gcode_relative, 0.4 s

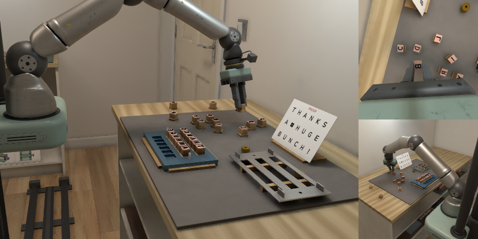R 711 -93 87, 12 -28 -95, -92 -38 -1, 19. Base. Camera 140 -1156 411, 30 90 -31, 95 -30 3

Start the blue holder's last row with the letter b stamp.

G91 G1 X-96.7 Y-70.5 Z0.7 A-0.3 B0.2 C-6.9 S0.0
